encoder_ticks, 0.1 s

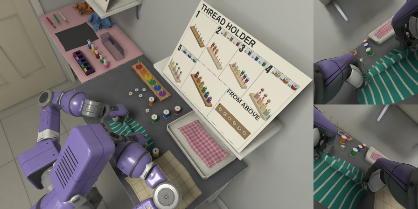R joints 152 13 -82 119 -106 106 -73, 483 50 59, 5 0 -100, 99 -11 5, 0, tips 15 42 123, 20 55 125, 4 54 124, -13 52 121. L joints 129 70 -57 135 75 -90 56, 498 210 54, 5 -1 -100, -99 11 -5, 0, tips 16 -41 123, 21 -55 125, 4 -55 124, -13 -51 122. Torso joints 129. Base. Camera 274 -368 1081, 34 45 -83, 79 -61 0
3783,2199,1111,3398,838,3248,1222,0,15,42,123,20,55,125,4,54,124,-13,52,121,3512,2839,1401,3586,2902,1029,2685,0,16,-41,123,21,-55,125,4,-55,124,-13,-51,122,129,0,0,2048

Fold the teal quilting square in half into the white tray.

3785,2200,1114,3394,841,3249,1218,0,16,47,120,20,51,123,4,54,123,-13,52,122,3521,2834,1408,3580,2912,1018,2682,0,17,-48,120,21,-50,123,4,-54,124,-13,-51,122,129,0,0,2048
